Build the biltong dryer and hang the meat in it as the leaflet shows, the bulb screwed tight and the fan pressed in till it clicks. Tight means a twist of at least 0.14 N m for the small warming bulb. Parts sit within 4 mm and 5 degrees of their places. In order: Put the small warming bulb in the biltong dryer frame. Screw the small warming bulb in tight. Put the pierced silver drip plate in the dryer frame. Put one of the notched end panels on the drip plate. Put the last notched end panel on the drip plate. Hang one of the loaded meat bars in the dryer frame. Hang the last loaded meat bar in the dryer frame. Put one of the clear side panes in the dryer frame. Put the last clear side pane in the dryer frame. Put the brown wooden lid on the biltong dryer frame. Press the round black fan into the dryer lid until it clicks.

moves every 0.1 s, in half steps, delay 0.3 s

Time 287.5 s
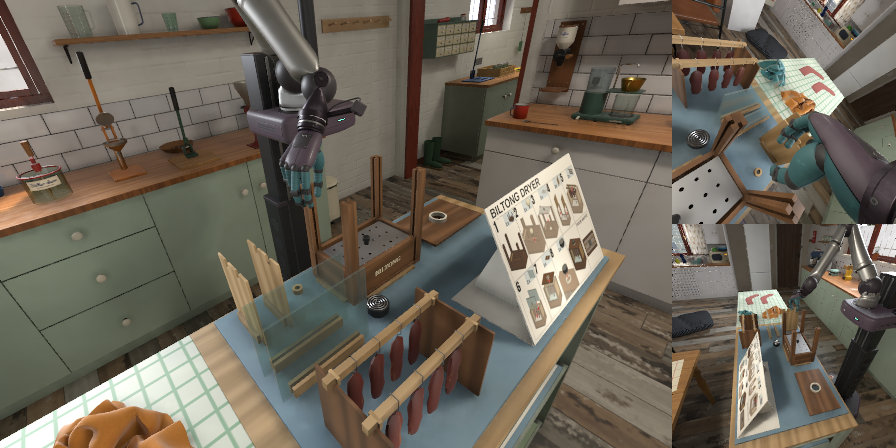C531 R481580410501600501457501410035t515522625i524571626m506572625r490540566l479539559e443460467

R378532420498534502500e461548465
R385546425500534502500e465558457
R394560433500534500500
R415566449498528500500
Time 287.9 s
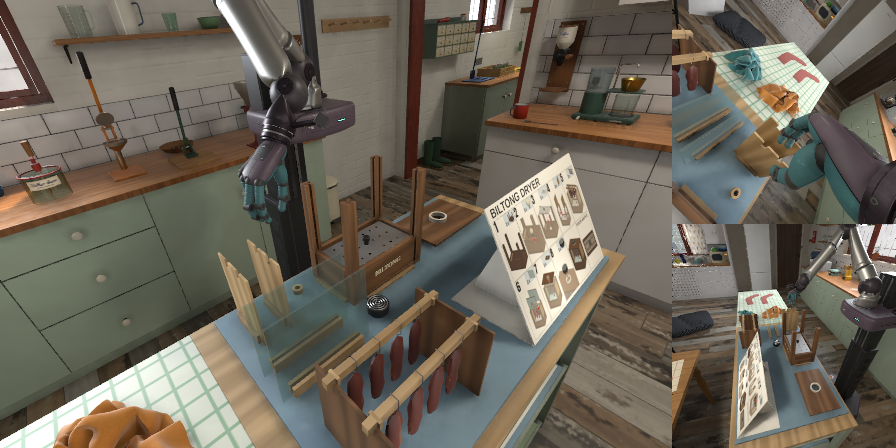C531 R461581396501600501441501419035t515522625i524571626m506572625r490540566l479539559e437464466

R445564468498520502500
R470548485
R489528496
hold
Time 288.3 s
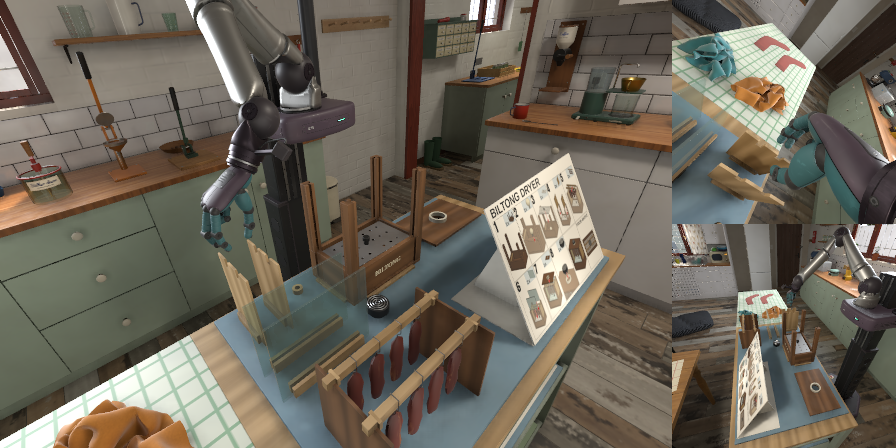C531 R444590385501600501428501431035t515522625i524572626m506572625r490540566l479539559e431474459

hold
hold
hold
hold
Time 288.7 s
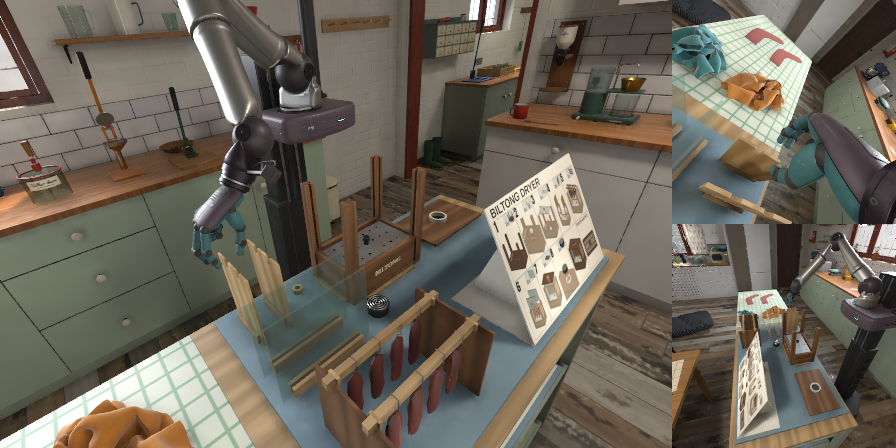C531 R440596382500600500424500435035t515522625i524572626m506572625r490540566l479539559e431479455

hold
R502498502
R504498503
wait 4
Re481510505
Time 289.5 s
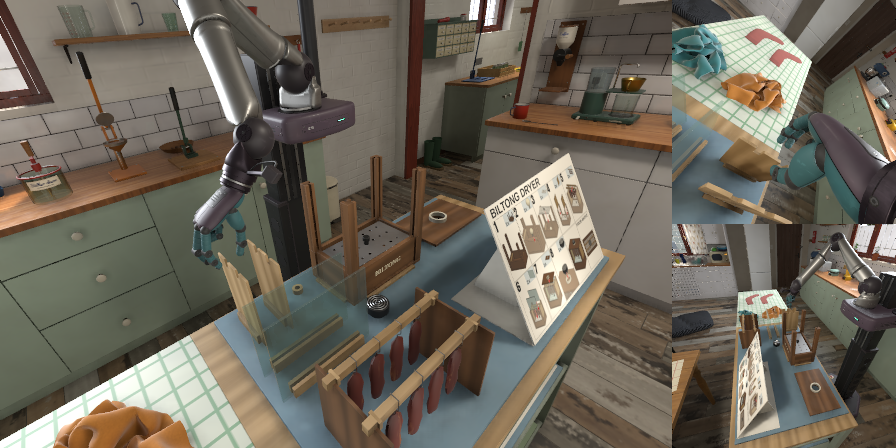C531 R441596382500600500424500434035t515522625i524572626m506572625r490540566l479539559e431479455

Re454528508
Re429548514
Re418562516
Re416574518
Re417582520
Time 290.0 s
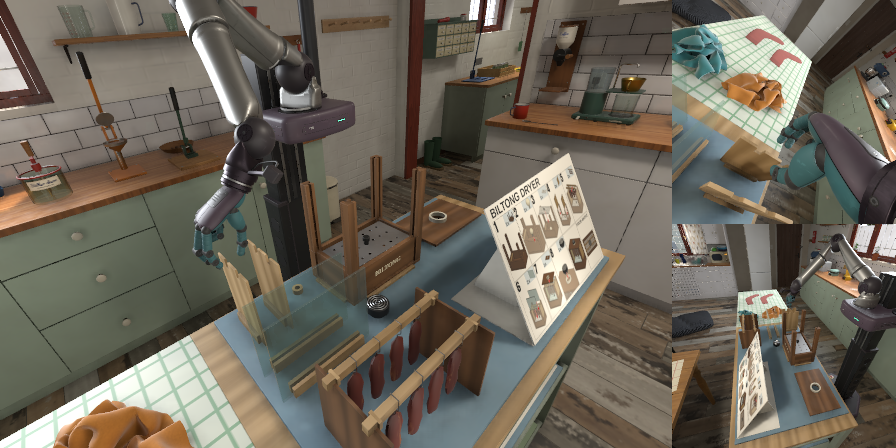C531 R441596382500600500424500434035t515522625i524572626m506572625r490540566l479539559e429480455

Re421588521
Re430594520
Re446576517
hold
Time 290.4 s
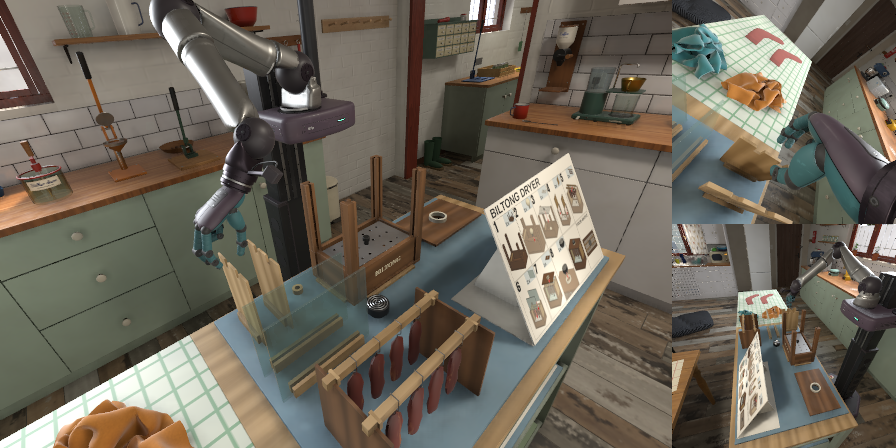C531 R441596382500600500424500434035t515522625i524572626m506572625r490540566l479539559e416491458

hold
R501500504500500500500
hold
hold
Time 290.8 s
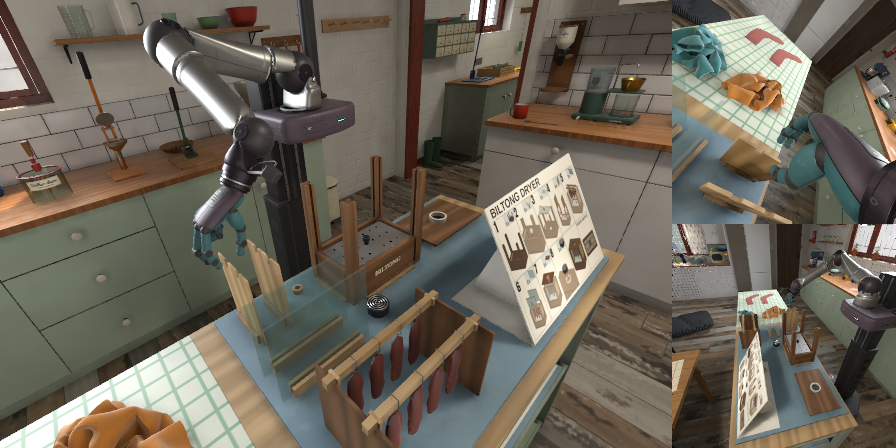C531 R441596382500600500424500435035t515522625i524572626m506572625r490540566l479539559e407503460

R500498502
hold
hold
hold
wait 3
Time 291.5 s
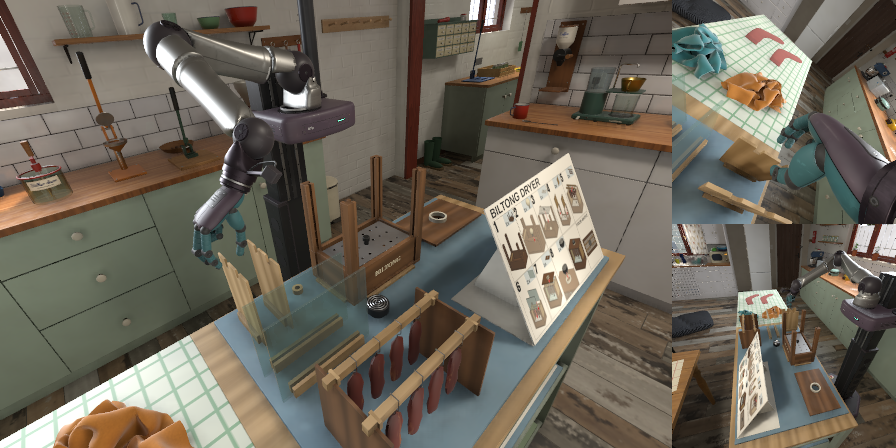C531 R441596382500600500424500434035t515522625i524572626m506572625r490540566l479539559e406504460

R501516504t500506500i500494500m500496501
R503532505
R503548505t500506500i500494500m500495500
R504552503t500506500i500494500m500494500
R502546502t500505500i500494500m500494500
R502536502t500505500i500494500m500494500e499528492
Rt500505500i500494500m500494500
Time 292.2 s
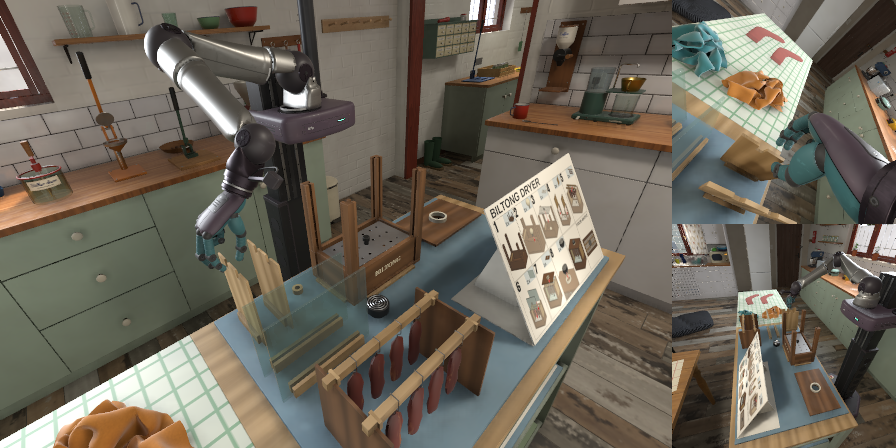C531 R441600382500600500424500435025t515527625i524566626m506568626r490540566l479539559e406506459

Rt500505500i500494500m500494500
Rt500506500i500494500m500494500
Rt500506499i500493499m500494499
Rt500506499m500494499
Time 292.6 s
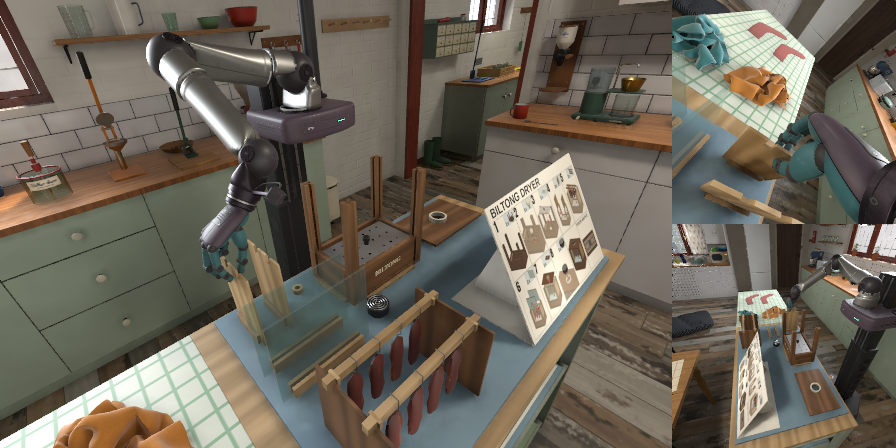C531 R441606382500600500424500434011t515533625i524559626m506561626r490540566l479539559e407510458

Rt500505498i499497499m500498499
Rt501512496i498495498m500497498r500500498l500501499
Rt502518493i497492496m499494496r500500497l501500497
Rt502518493i498491496m499493496l501501497
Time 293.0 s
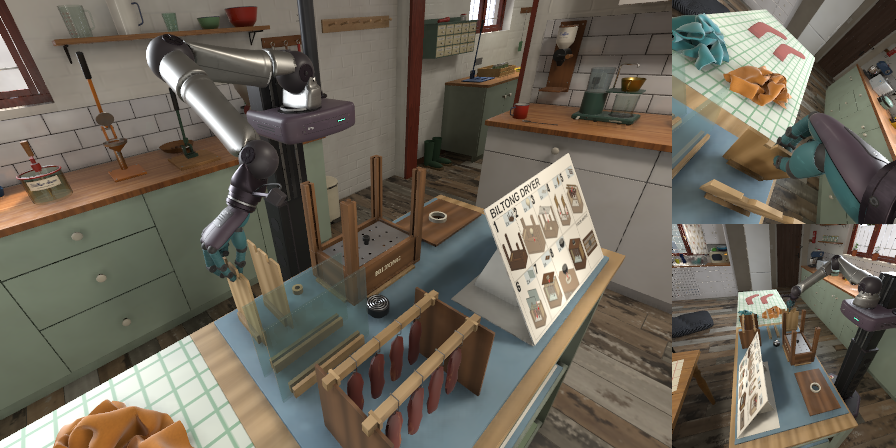C531 R441607382500600500424500435002t515537625i524554626m506555626r490540566l479539559e407511458

Rt502518493i498490496m499492496r500500497
Rr500500497l501501498
R500486502l500500498
R500470502r500500497l500500498
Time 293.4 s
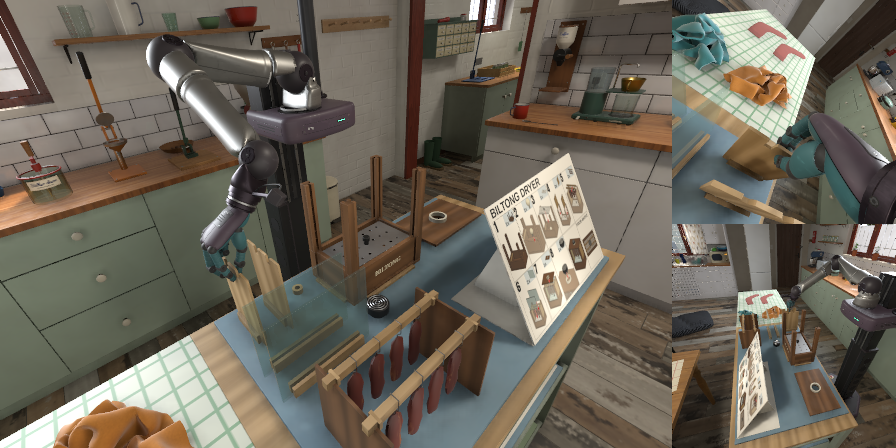C531 R441607382500600500424500435000t515539624i524554626m506554625r490540564l479539557e407511458

R500450502
R499438504r500501497l500501498
R500438502e497466516
R500446502
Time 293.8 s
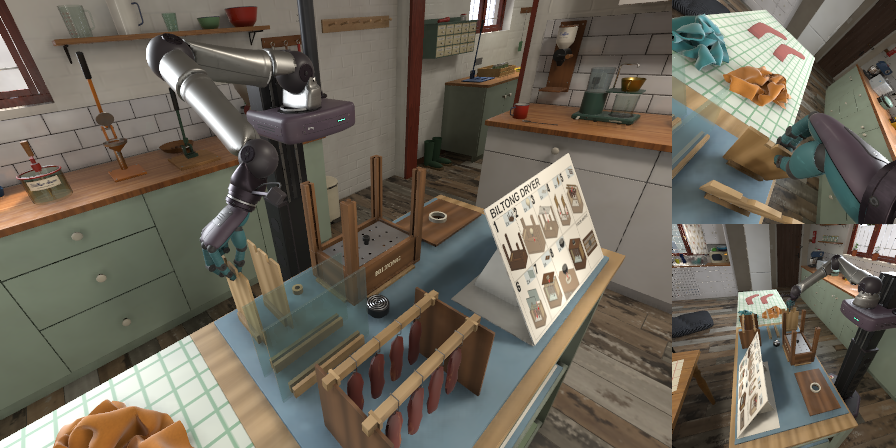C531 R441605382500600500424500435000t515539624i525553626m506554625r490540561l479540554e407510458

R500464502r500501498l500501498
hold
hold
Rr499501499
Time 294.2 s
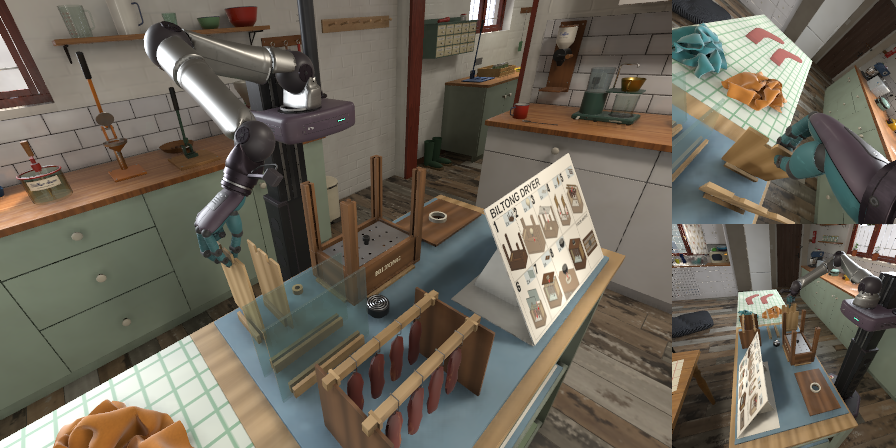C531 R441597382500600500424500434000t515539624i524553626m506554625r490541558l479541552e406504460

hold
hold
R501484504
R501466504
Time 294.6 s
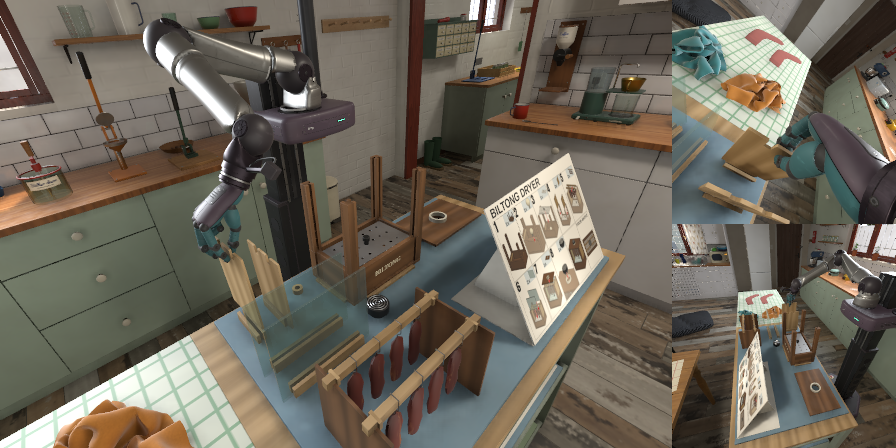C531 R441594382500600500424500434000t515539624i525553626m506554625r490542556l478542551e406503461

R505436505
R507412507500502500500e500452524
R512386510e503440531
R519370518498502500500e506432538
